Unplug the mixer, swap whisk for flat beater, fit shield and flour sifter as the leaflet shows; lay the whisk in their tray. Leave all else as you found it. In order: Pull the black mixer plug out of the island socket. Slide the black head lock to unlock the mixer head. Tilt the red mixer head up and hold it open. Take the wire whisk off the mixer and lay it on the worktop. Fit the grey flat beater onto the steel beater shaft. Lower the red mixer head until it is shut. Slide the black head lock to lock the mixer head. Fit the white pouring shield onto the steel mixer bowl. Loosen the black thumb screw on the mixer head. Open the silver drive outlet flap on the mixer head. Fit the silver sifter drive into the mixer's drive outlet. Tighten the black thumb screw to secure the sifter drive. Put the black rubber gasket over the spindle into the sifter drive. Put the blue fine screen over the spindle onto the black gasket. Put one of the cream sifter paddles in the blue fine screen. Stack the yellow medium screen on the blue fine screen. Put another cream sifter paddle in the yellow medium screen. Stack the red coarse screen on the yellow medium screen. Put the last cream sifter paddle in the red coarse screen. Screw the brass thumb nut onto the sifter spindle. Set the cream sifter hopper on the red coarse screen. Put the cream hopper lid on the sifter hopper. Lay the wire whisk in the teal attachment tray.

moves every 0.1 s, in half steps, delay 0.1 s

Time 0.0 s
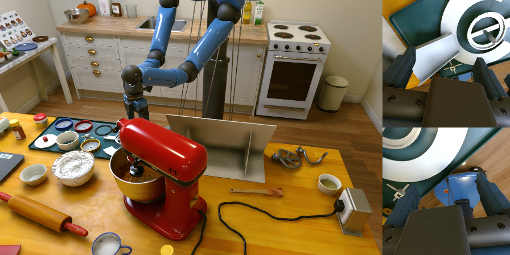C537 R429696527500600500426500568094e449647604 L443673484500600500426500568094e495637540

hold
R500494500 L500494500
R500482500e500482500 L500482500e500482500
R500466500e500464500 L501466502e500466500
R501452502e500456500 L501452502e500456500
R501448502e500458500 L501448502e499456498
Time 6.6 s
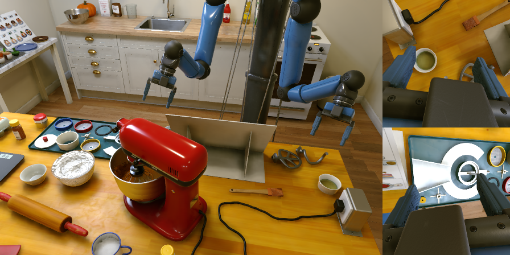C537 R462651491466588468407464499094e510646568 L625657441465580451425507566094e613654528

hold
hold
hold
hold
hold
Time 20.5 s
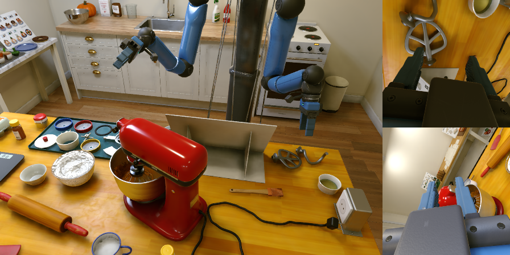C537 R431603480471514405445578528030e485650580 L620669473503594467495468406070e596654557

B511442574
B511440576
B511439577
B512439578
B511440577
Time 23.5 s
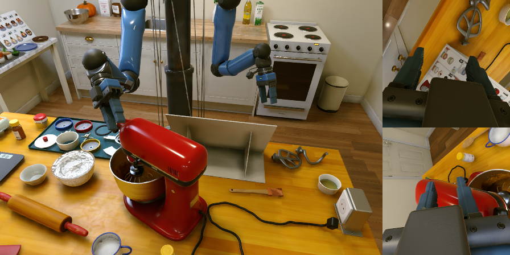C537 R447621401540562432431569522034e430631505 L585660509519587454521450416070e538654592

R522566466561488504500 L414460415475538493500
R532568479556488503500 L416458419476536491500
R536568488549490502500 L418458423476534491500
R536564493535494500500 L414456424476534491500
R532556493515498500500 L409454424474534490500
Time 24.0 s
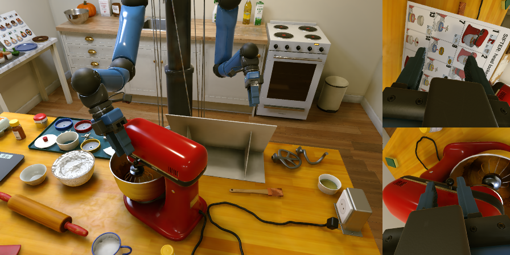C537 R455639395543586473426551544034e433610488 L563649487507574433489433426065e542654588

R526546490504500500500 L406450426474534490500
R526532489 L403446429474534490500
R528516483 L401448430471534489500
R530506480 L401450430471532489500
R533500476 L402452432473532488500
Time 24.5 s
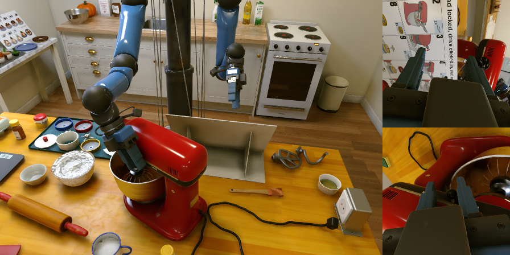C537 R463647391543587475426550545035e437605485 L537636467491555417462421452065e542654578

R533500476 L399456431473532488500
R529498481 L399462431473532488500
R520498487 L398466434473530488500
L395472435473528488500
R508498494 L396478434475528487500
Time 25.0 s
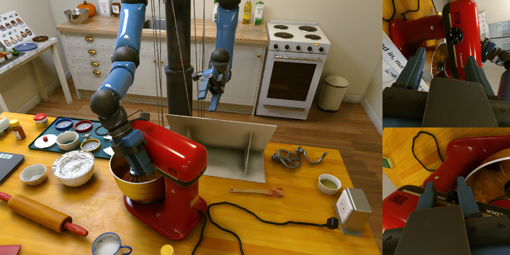C537 R468647388543587475426549545035e440598482 L508626448472536411443419485065e538651564

L418486444481522491500
L448492462487514495500
L474496481494508496500
hold
L503500497
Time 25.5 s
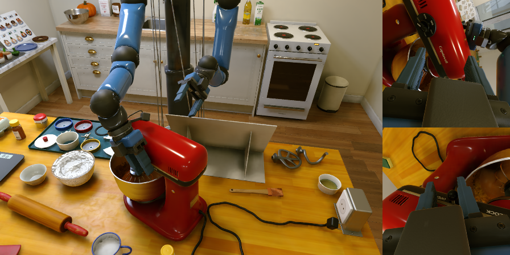C537 R468647387542587475425549545036e440598482 L495624440463529412437422501065e534649557

R511496495
hold
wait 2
L506500499
L509502496
L511502495
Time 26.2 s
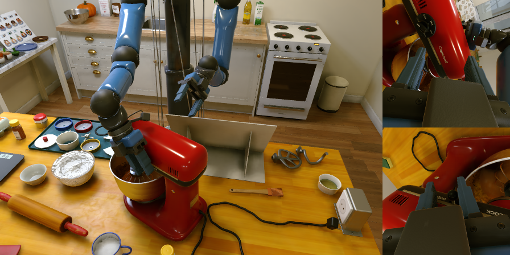C537 R468647387542587475425549545036e440598482 L495624439463529411437422501065e535649557

hold
hold
R509494496497500499524
R499476498
R486452504495498498500
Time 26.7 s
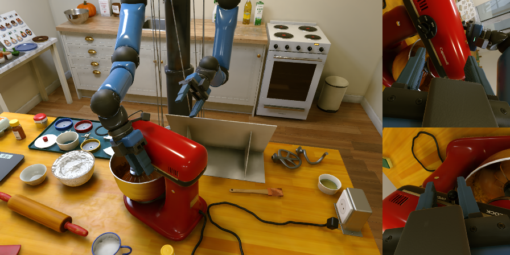C537 R468647388542587475425549545036e440598482 L496624439463529411437422501065e535649557

R471422509482492499500 L503498501498500501500
R457418521471482504500
R454422534460474509500
R456432544451468513500
R464444551445464518500 L498500501
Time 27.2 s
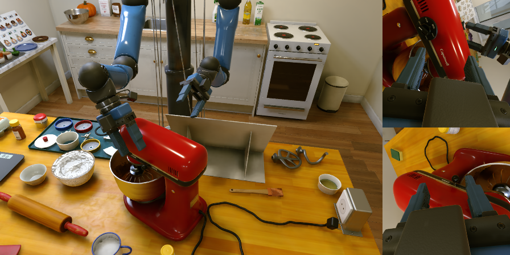C537 R458626393544579457417554514060e434614490 L496624439463528411437422501065e535649557

R471452563440462522500
R478460580435460527500
R482472593433456532500
R484482601433454536500
R483494604432454539500
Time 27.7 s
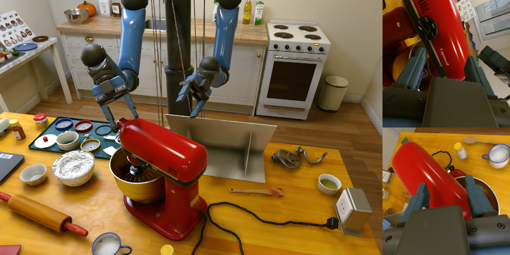C537 R451616415548557433413520455060e430637513 L496624439463528411438422501065e535649557

R478506599433456541500
R474518588433460545500
R472526574432464550500
R471532557432468550500
R470536540434474549500
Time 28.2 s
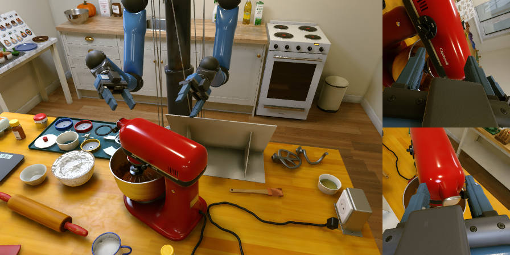C537 R444621437556532423441450436060e430651542 L496624439463528411437422501065e535649557

R470538522437480550500
R471540509437484550500
R476538495437486550500
R484534488437490550500
R492524486443494543500
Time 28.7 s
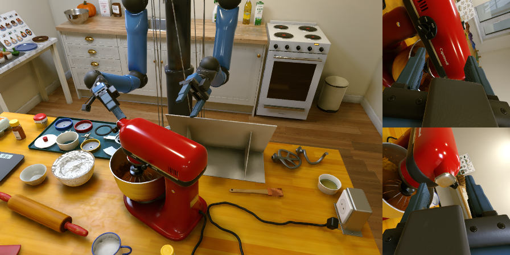C537 R437631438558510419484404477060e432653555 L496624439463528411437422501065e535649557

R499514487456496533500
R501504493472498521500
R501500497488500508500
R500500500496500502500
hold
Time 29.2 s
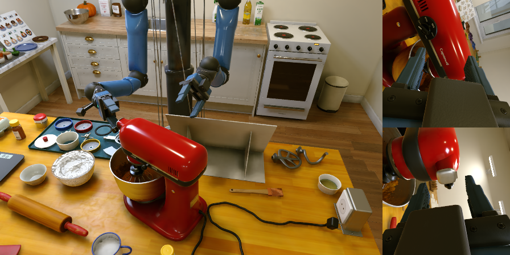C537 R437633436559500419500400500060e432653555 L496624439463528411437422501065e535649557

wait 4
R499498503
hold
hold
hold
R511498486
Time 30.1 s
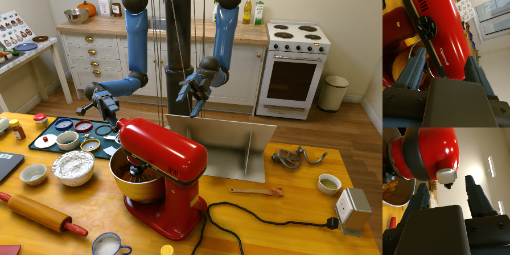C537 R437633436559500419500400500060e432653555 L496624439463528411437422501065e535649557

R522498471
R528500464
R525500467500502500500
R518500477
R511498486
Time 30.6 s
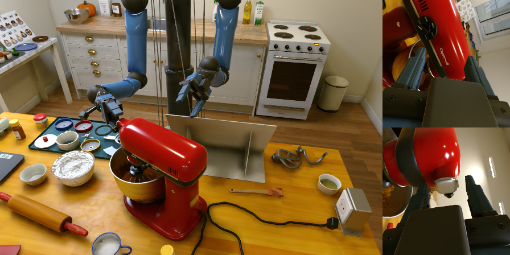C537 R443633429558500419500400500060e432653550 L496624439463528411437422501065e535649557

hold
hold
hold
hold
R500500500500500500460
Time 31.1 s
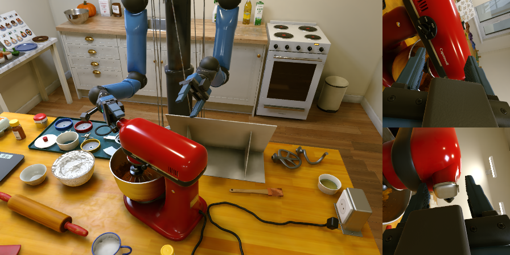C537 R443633428558500419500400500060e432653550 L496624439463528411437422501065e535649557

R500500500500500500460
R500500500500500500460
hold
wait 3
R500500500500500500460
R500500500500500500460
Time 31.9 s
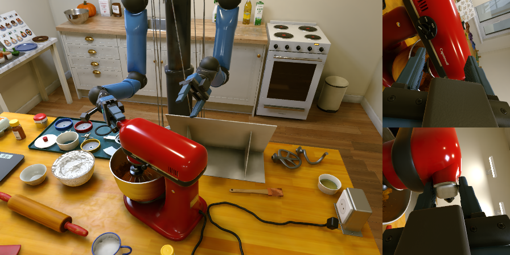C537 R443633428558500419500400500036e432653550 L496624439463528411437422501065e535649557

hold
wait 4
R505486498504500505500
R514472492507500510500
R522454486511500515500
R530440480512500521500
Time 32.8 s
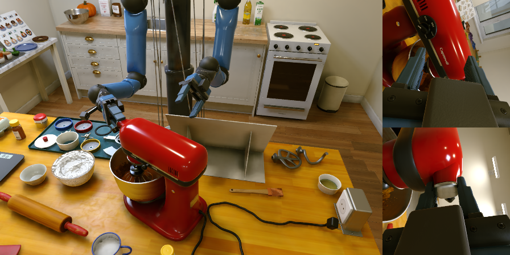C537 R444632427558506419504400496036e431652547 L495624439463528411437422501065e535649557

R541430473513500525500
R547426468514500527500
R553428466515498528500
R555432462515498528500
R557438461513498529500
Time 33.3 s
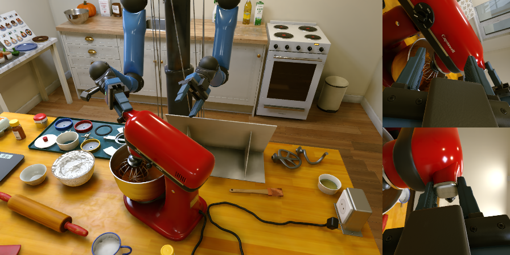C537 R452618421554529421524405481036e431647531 L495624439463528411437422501065e535649557

R559444461515498528500
R563448459515496528500
R564454456515496528500
R566460456515496528500
R566466456516496526500 L498502496
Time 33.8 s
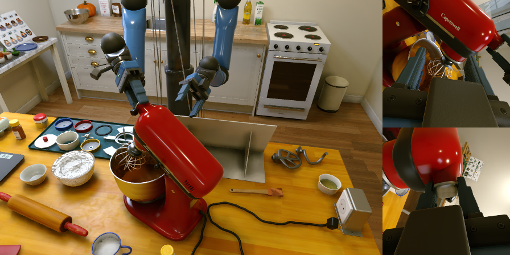C537 R468604411542557429549420465036e442628502 L496624439464528411437422501065e535649557

R561472460515496524500 L476508485503500501500
R554478465512498521500 L448514471505500502500
R544484472509498516500 L424516457505502502500
R536490477508498512500 L415516450505502502500
R528492483506498508500 L421506436501500502500
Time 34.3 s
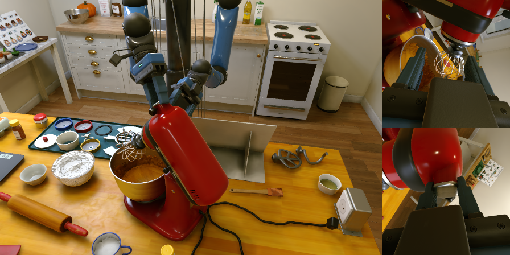C537 R482598401529573439564438455036e454612491 L483627432462531412438421499065e528645548

R521494488502498505500 L436494425496500500500
R516496491502498504500 L458492435495500498500
R515496494502498504500 L479496457494500496500
R513498494501498502500 L493498479
R511498495501498502500
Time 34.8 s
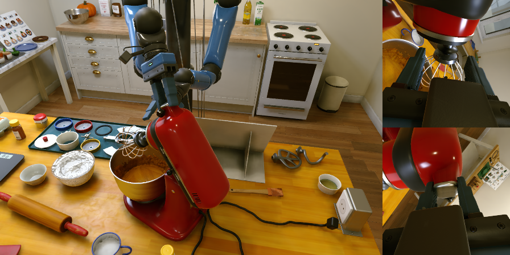C537 R486597398524578442568444453036e458606488 L471627416463528411437422501065e522637537

R507498497
R505498498500498500500
hold
hold
hold
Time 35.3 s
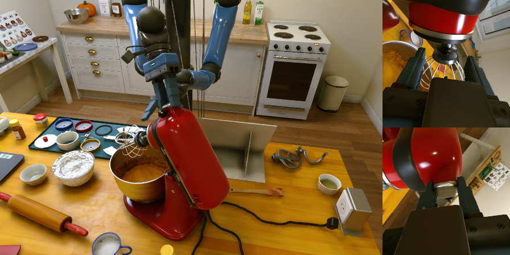C537 R487597398523579443569445452036e458605488 L471627416463528411437422502065e522637537

hold
hold
L499498498
hold
L500500500
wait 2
L495504485
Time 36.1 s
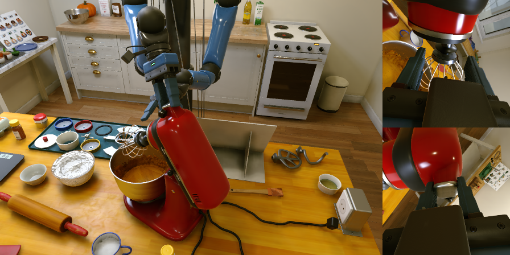C537 R487597398523579443569445452036e458605488 L470626416463528411437422502065e522637537

L491508469
L487510462503500501500
L486512463
L487512466
L490510472
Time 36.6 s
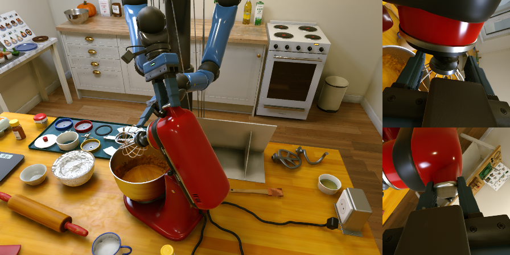C537 R487597398523579443569445452036e458605488 L467629407463529412437422501065e519631530

L494506481
L497502488
L499502494
hold
hold
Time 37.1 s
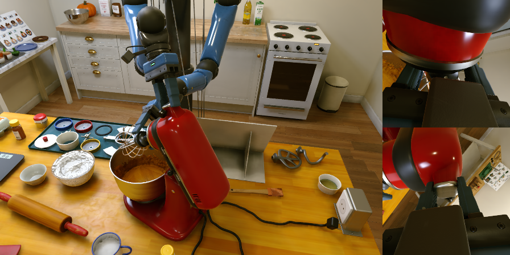C537 R487597398523579443569445452036e458605488 L465630403463529412437422501065e518629527

hold
L502500499500500500460
L502500499500500500460
L502498499500500500460
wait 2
L504500498500500500460
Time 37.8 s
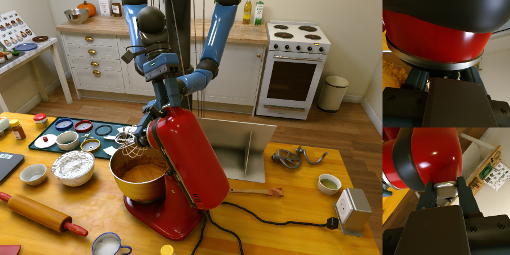C537 R487597398523579443569445452036e458605488 L465630403463529412437422501045e518629528

L502498499500500500490
L500498500500500500490
L500498500498500501490
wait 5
L495502504
L489508509
L482514514
L475520518
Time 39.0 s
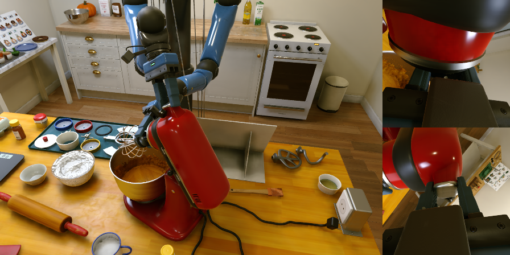C537 R487597398523579443569445452036e458605488 L465631403464528411437422501043e517629528

L469524523503504501500
L467528525
L479516516
L489510509
L495508504
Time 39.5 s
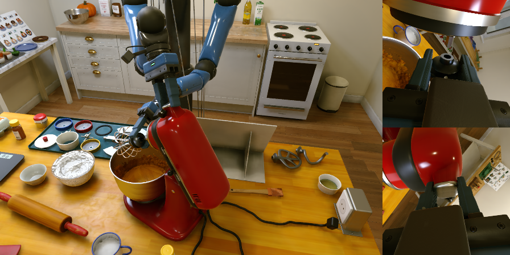C537 R487597398523579443569445452036e458605488 L459635408463528412438422501043e515631531

hold
hold
hold
L523506518521498513500
L546514541541496523500
L571522556553496527500
